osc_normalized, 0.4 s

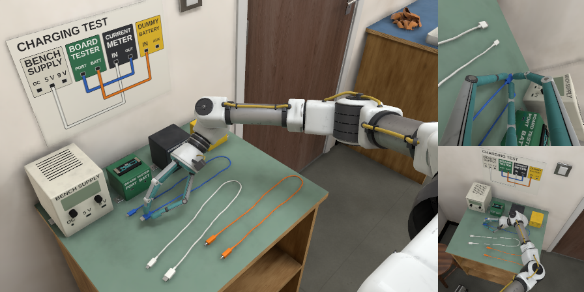R 625 18 850, -10 84 -53, 82 37 43, 14, tips 0 -14 199, 10 5 198, -12 9 199. Camera 13 280 1593, 60 -49 -64, -64 -77 -1

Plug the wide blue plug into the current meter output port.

[-0.348, -0.360, -0.025, 0.001, 0.001, 0.378, 0.87, 0.000, 0.000, 0.000, 0.000, 0.000, 0.000, 0.000, 0.000, 0.000]
